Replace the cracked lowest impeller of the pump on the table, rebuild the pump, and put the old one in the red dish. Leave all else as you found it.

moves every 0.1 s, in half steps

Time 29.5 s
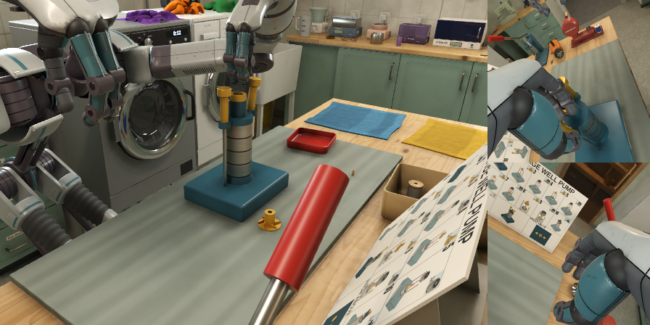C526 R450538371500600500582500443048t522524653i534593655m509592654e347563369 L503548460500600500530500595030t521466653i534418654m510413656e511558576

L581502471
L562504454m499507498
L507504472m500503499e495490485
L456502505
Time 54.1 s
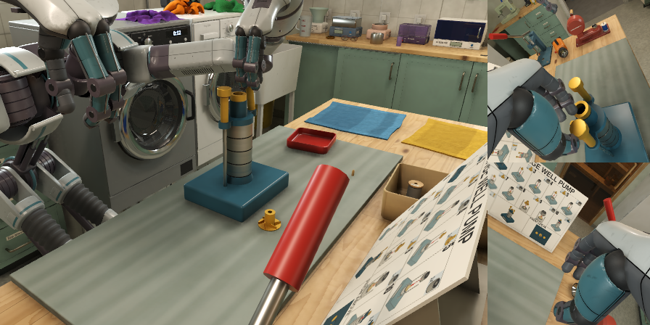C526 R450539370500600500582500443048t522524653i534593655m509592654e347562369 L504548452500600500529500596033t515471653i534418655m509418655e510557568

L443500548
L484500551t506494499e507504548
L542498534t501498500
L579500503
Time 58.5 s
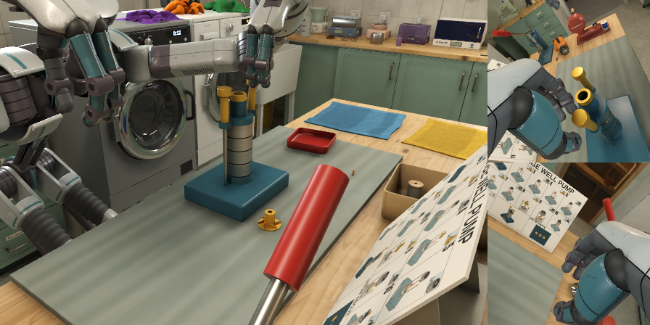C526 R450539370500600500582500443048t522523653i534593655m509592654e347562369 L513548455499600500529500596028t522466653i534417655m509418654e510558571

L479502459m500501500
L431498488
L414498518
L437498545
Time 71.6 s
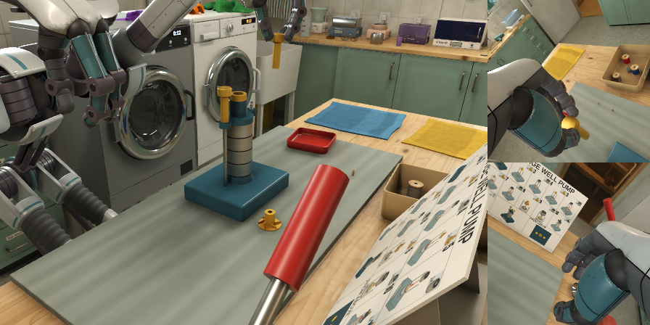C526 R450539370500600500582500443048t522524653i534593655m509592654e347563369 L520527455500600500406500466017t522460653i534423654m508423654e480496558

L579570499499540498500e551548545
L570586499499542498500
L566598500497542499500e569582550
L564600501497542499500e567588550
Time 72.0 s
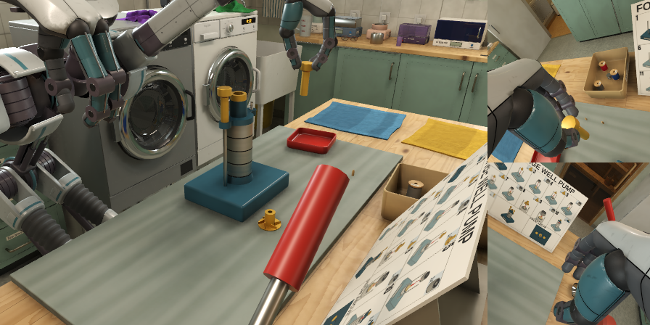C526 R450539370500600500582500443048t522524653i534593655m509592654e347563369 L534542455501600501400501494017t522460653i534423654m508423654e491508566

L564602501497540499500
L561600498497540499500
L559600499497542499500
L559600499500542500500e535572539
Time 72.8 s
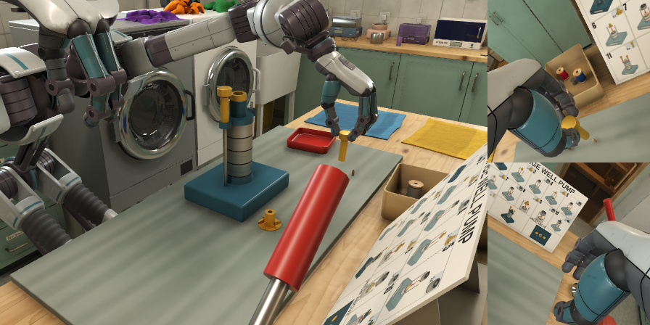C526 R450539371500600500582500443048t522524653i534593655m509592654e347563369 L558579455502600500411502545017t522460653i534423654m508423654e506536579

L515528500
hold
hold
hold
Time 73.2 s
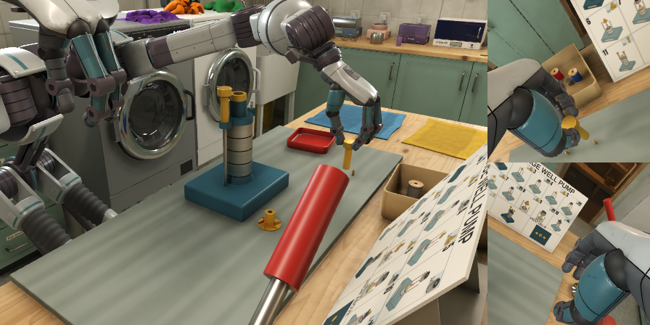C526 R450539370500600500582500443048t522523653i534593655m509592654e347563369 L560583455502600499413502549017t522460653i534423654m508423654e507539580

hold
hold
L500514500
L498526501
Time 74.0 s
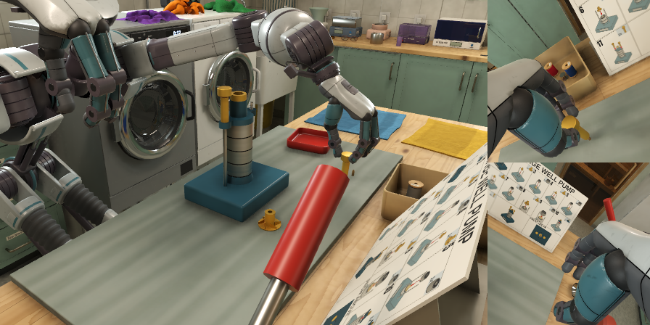C526 R450539370500600500582500443048t522523653i534593655m509592654e347563369 L560591455501600499413501550017t522460653i534423654m508423654e508543581

L501532502
L500526500499500503500
L500518500
hold
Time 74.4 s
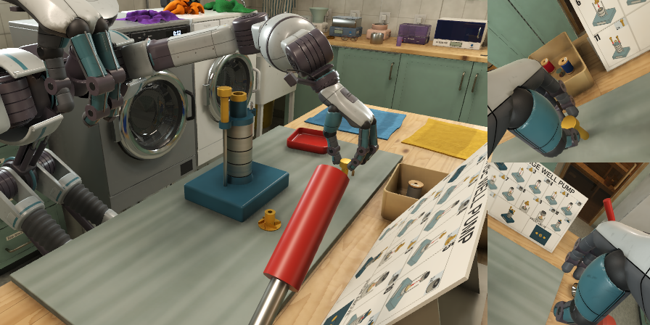C526 R450538371500600500582500443048t522523653i534593655m509592654e347563369 L560595455500600499413501550017t522460653i534423654m508423654e509545581

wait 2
Lt500483495i498511497m500508497
L501508502t500494498i499504499m500503499
Lt500501500i500499500m500499500
L502502499
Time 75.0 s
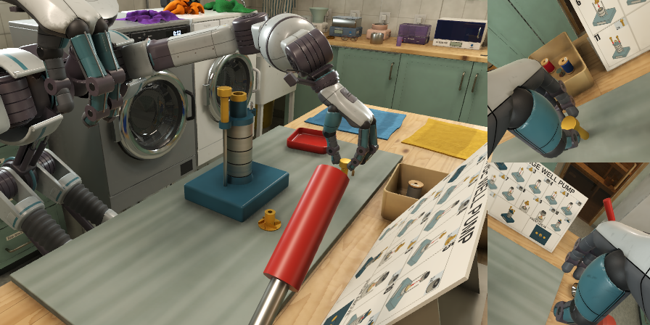C526 R450538371500600500582500443048t522523653i534593655m509592654e347563369 L560595455501600499413501550019t521462653i534423655m508423654e509545582

L500482500i500498500m500499500
L497456499t501500500m500499500
L489428496499504498500t500502500i500497500m500497500e491464495
L478416495499510498500t500506500i500494500m500494500e489460501
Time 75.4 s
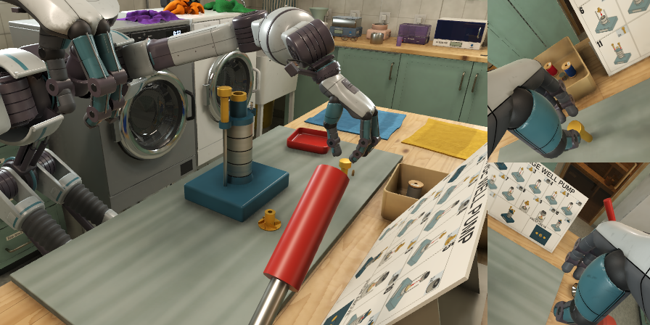C526 R450539370500600500582500443048t522524653i534593655m509592654e347563369 L560588455500600499414501551022t522463653i534421655m508421654e508542581

L465416490500522500500t500506500e491466500
L455424488503532501500e492476506
L449432486503538501500t500502500e494482505
L445432486500540500500m501499500e495484504
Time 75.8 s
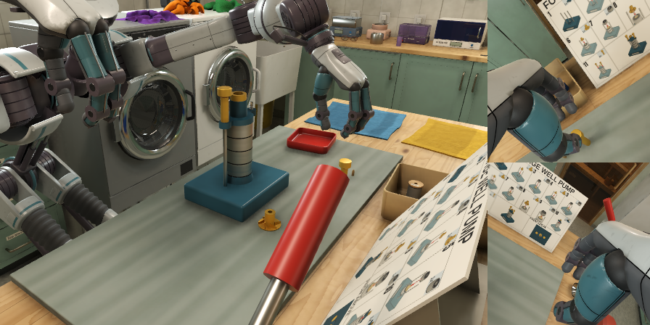C526 R450539370500600500582500443048t522524653i534593655m509592654e347563369 L551572452501600500425501566033t521468653i534415655m508416654e506536582

L442432485500540500500e496486500
L440430484500540500500e496488495
L440432484501538502500e495488489
L441434483499538503500e494486487
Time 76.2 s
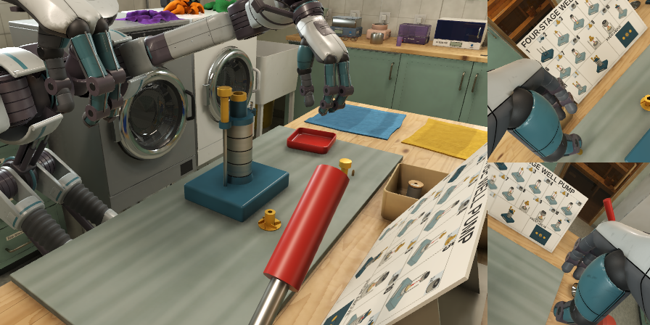C526 R450538371500600500582500443048t522523653i534593655m509592654e347563369 L539558450501600500446501584033t521469653i534415655m509415654e505533581

L441434483499538503500
L440434484501540502500
L438438485501540502500
L437444483500538500500
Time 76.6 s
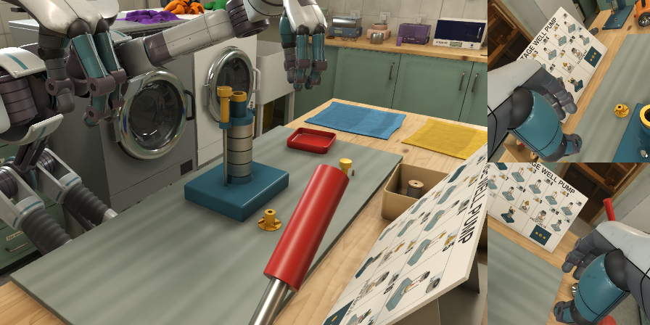C526 R450538371500600500582500443048t522524653i534593655m509592654e347563369 L527545446500600500471500596033t521469653i534415655m509415654e504531577

L432454481500538500500
L427460481501538502500e492490468
L422472479501540502500e493492466
L419476478501538502500
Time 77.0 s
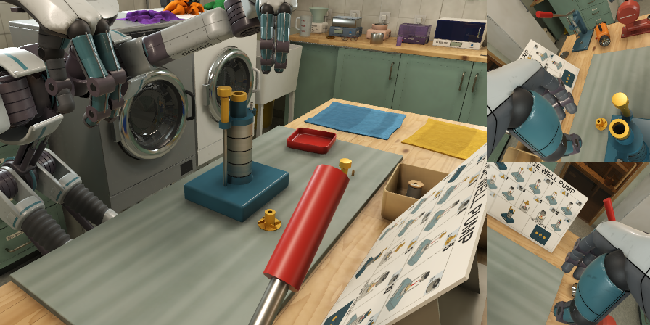C526 R450539370500600500582500443048t522524653i534593655m509592654e347563369 L512537442501600500498500600033t521469653i534415655m509415654e503529571

L417484479501538502500
L422490479501536502500
L434506482501532502500
L449522486500526500500e502516479
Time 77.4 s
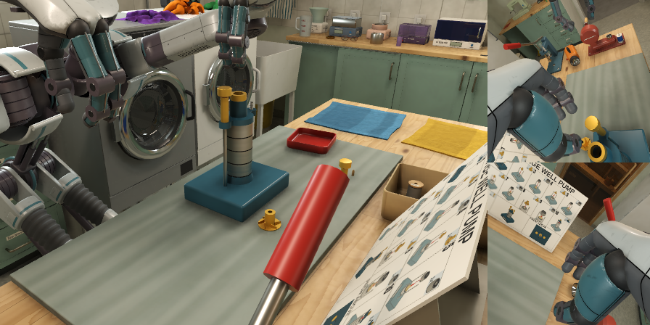C526 R450539370500600500582500443048t522523653i534593655m509592654e347563369 L497535438501600500523500597033t521469653i534415655m509415654e502531563

L468536493e506516493
L483540497501506502500
L495526498501500502500
L500512500
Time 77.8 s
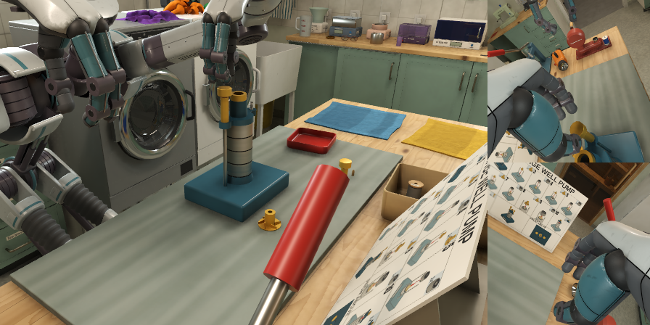C526 R450538371500600500582500443048t522523653i534593655m509592654e347563369 L492542437500600500530500596033t521469653i534415655m509415654e503535563

hold
hold
hold
L500516500t500498500i500502500m500502500
L499532498t500495499i499503499
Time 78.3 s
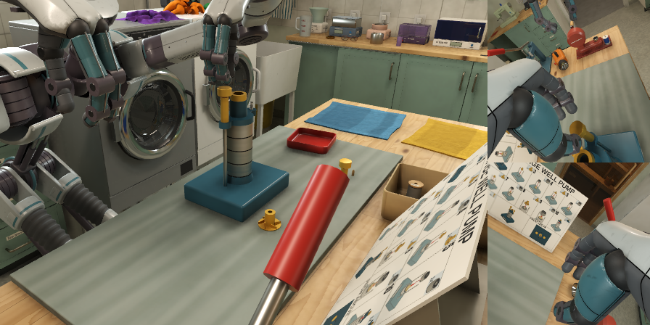C526 R450538371500600500582500443048t522524653i534593655m509592654e347563369 L492542437500600500529500596033t521468653i534415655m509415654e504535563

L501540497t500500501i500501500m500500501
L502532499t500498500i500501500m500501500
L500520500t501490498i499505499m499505498
Lt500498500i500501500m500501500
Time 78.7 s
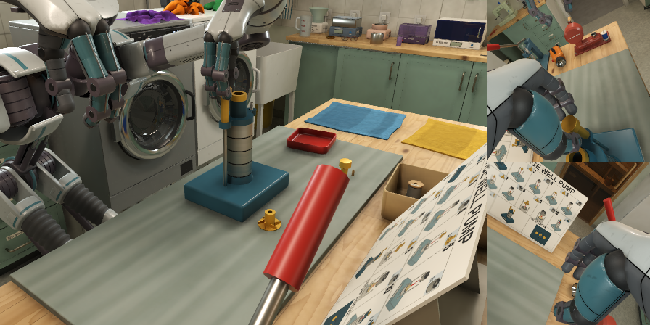C526 R450539370500600500582500443048t522524653i534593655m509592654e347563369 L492549437500600500529500596026t522464653i534418654m509417654e505539564

L500500500t500502501
Lt500505501i501497501
hold
Lt500497500i500503500m500503500
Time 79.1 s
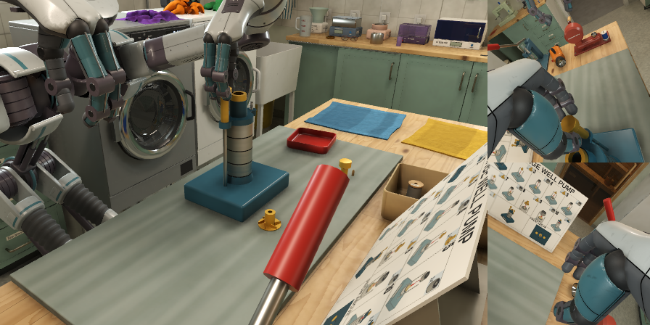C526 R450539370500600500582500443048t522523653i534593655m509592654e347563369 L492549437500600500529500596030t521467653i534417655m509417654e505539564

Lt500494500i500505500m500505500
Li500505500
Lt500499500i500505500m500505500
Li499500500m500505500
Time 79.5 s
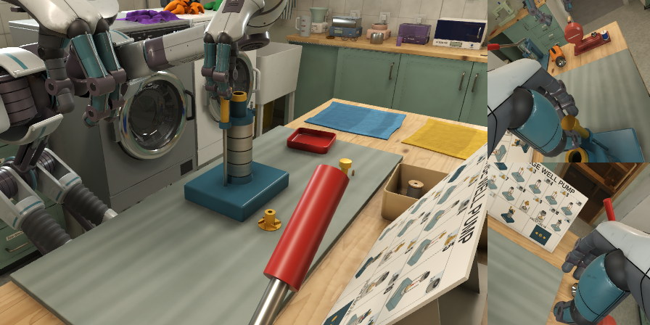C526 R450539371500600500582500443048t522524653i534593655m509592654e347563369 L492549437500600500529500596022t521464654i534422655m509422655e505539564

Lt501483495i498508497m499507497
Lt504466487i497515494m499513493
Lt504462485i498517494m499515492
L500500500500482500500t504468488i498515495m499512494e497480517
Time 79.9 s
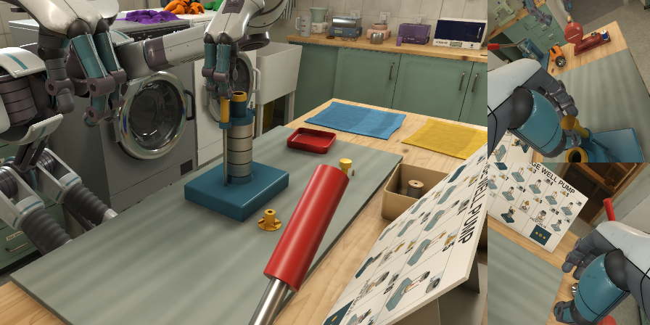C526 R450539371500600500582500443048t522523653i534593655m509592654e347563369 L492549437500600500529500596017t521461653i533423654m509424654e505539564

L498498501500450500500
L496498502500426500500t504466487i497517495m499513495
L497498499499416498500t504465486i497518494m499514494e477426537
L497500499499414498500t505461483i497520493m499516493
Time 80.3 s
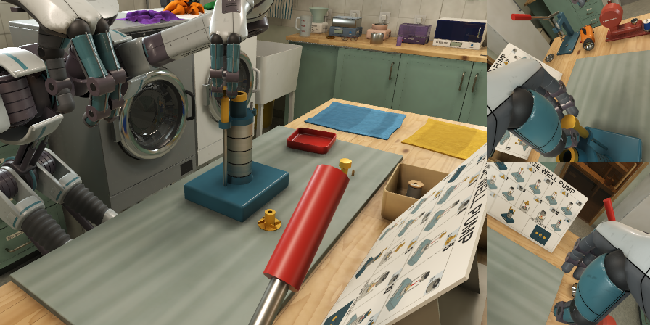C526 R450538371500600500582500443048t522524653i534593655m509592654e347563369 L492549437500600501486499599017t521461653i534423655m509425653e503529571

L497500499499414498500t506457480i496522491m499518491e469430503
L499500498499432498500e482466484
L499500498499462498500
hold
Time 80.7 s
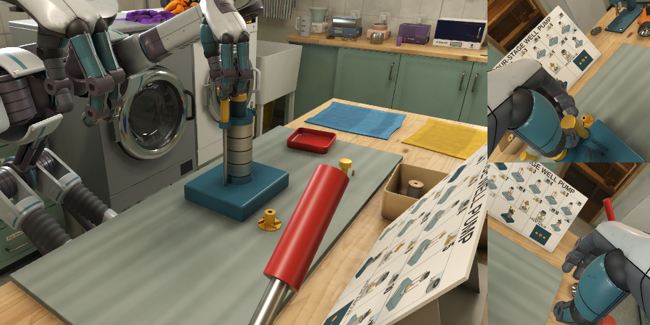C526 R450538370500600500582500443048t522523653i534593655m509592654e347562369 L492549437500600499444501583016t520460653i534423654m508425653e499520570

hold
hold
L531500514503506501500t505467487i497517494m499513494
L555500523503512501500t502488497i499506498m500505498
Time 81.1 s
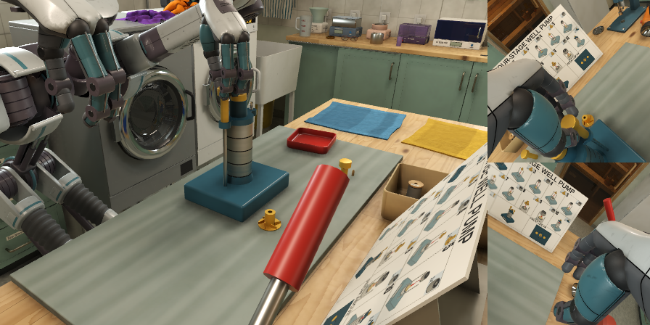C526 R450538370500600500582500443048t522524653i534593655m509592654e347563369 L492549437500600500444500583016t522460653i534422655m508426653e499521571

L547500501502516499500t498500500i500501500m500499501
L513502465500516500500t497502500i499502499m501491504
L452502447500516500500t499511502i500495501m500492502e491498451
L417500459500516500500t500509501i500493501m500492501e488488464
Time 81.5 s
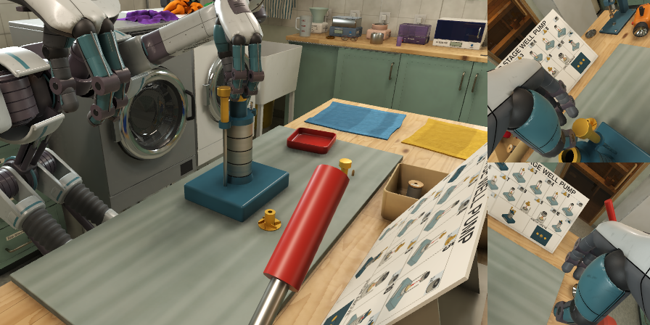C526 R452539371499600500582500443048t522523653i534593655m509592654e347563369 L497549434500600500453500588018t513462652i534423654m509425653e500524568

L417498496500516500500t508505501
L444500528500516500500t518496501i500497500
L512500550500514500500
L564502552498514501500t502499500m501499500
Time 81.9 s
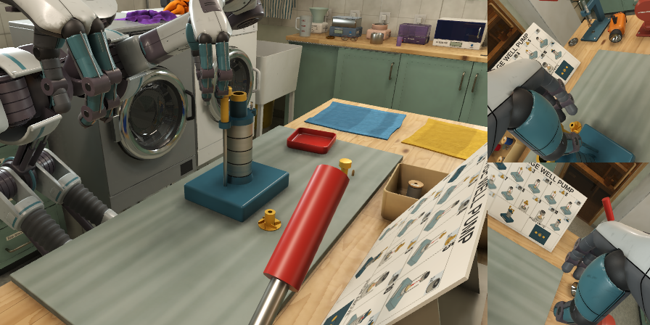C526 R449538370500600500582500443048t522523653i534593655m509592654e347563369 L485549437501600500464500593030t522467653i534418655m509416655e501525570

L590502529499514503500t499499500
L581504500501514502500m499509498e512530497
L533502467503514501500i498507499e499510465
L478500448502514499500e492498449
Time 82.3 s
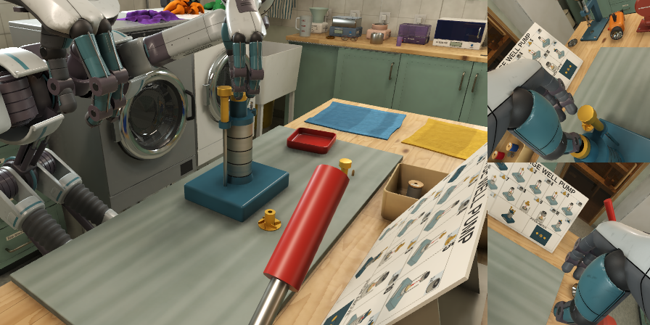C526 R451538371500600500582500443048t522523653i534593655m509592654e347563369 L500549438500600500473500596028t521466653i534417655m509418654e503530571

L429498456500516500500e492496458
L413500483499516498500m500499500e494494483
L427500518500516500500t509494500
L466500540500514500500t510489499
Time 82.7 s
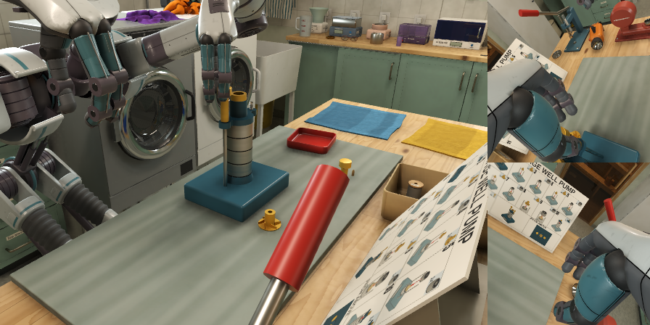C526 R450538371500600500582500443048t522523653i534593655m509592654e347563369 L486549434501600500484500599031t520469653i533418655m509418654e502529567

L531500548498514501500t503496500
L576502536498514501500t500499500
L593502506501514502500t498501500e510528498
L575504476503514501500m499510498e501516469
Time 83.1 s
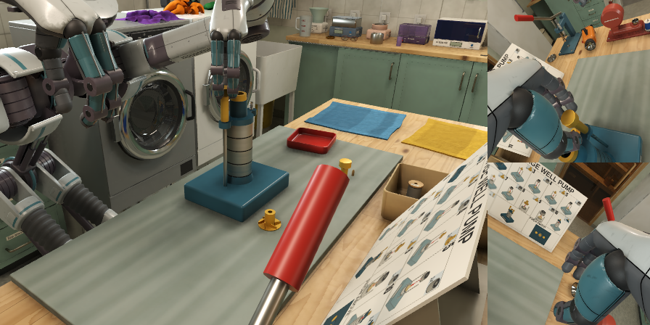C526 R450538370500600500582500443048t522523653i534593655m509592654e347563368 L495548439500600499494501600032t522465653i535411656m509415655e505535571

L525504458502514499500m500503499e494506450
L466500456500514500500m500501500e492500453
L424498478500516500500e494498478
L412498510500516500500m500499500e500498504
